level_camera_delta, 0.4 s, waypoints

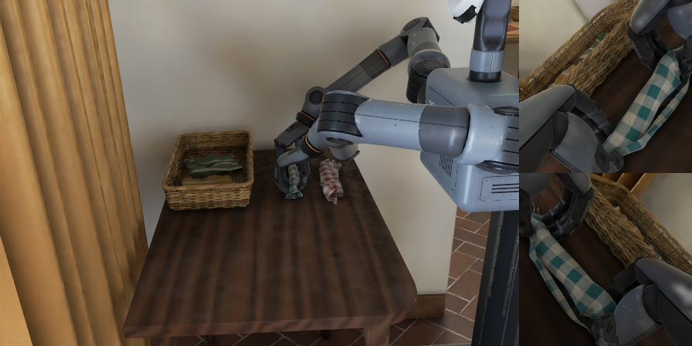R 69 629 1492, -1 100 0, -93 -1 -35, 4, tips 17 32 123, 24 58 125, 6 47 124, -13 48 121. L 65 626 1344, -2 100 7, 94 4 -35, 21, tips 18 -22 124, 25 -61 125, 6 -59 127, -13 -52 121. Base. Camera 648, -2 40 92, 100 4 0

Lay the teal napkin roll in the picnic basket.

R498476500500500500496t500512497i499491497m500498499r500501500 L499480500500500500479t500483496i499507498m500510496r500502500
